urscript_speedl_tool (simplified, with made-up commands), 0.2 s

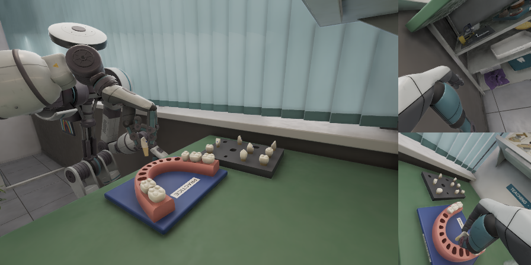R -170 183 519, 6 99 -14, 100 -6 0, 3, tips 21 42 153, 24 75 155, 9 55 79. L -246 577 1032, 0 100 0, -94 0 34, 119, tips 21 14 152, 30 -130 154, 6 -130 154. Base. Camera 1423, -1 30 95, 100 4 0

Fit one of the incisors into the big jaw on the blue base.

right: speedl(in_tool([-0.011, -0.027, 0.007, 0.01, -0.02, 0.24]), a=5)
right: rq_move(255)
right: set_thumb([0.000, 0.000, 0.000])
right: set_index([0.000, 0.000, 0.000])
right: set_middle([0.000, 0.000, 0.000])
left: speedl(in_tool([0.000, 0.000, 0.000, 0.00, 0.00, 0.00]), a=5)
left: rq_move(0)
left: set_thumb([0.000, 0.000, 0.000])
left: set_index([0.000, 0.000, 0.000])
left: set_middle([0.000, 0.000, 0.000])
set_base([0.000, 0.000, 0.00])
